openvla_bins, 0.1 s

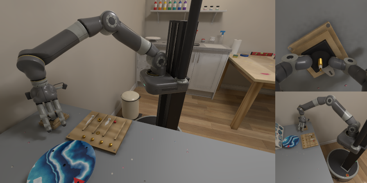R -440 122 660, 0 88 48, 61 38 -69, 28, tips 0 -28 158, 30 105 171, 0 23 160, -30 105 171. Base. Camera 486, 1 -86 -50

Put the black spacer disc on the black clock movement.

128 127 127 128 128 128 54 128 126 128 128 128 128 128 129 128 128 128 128 128 128 128
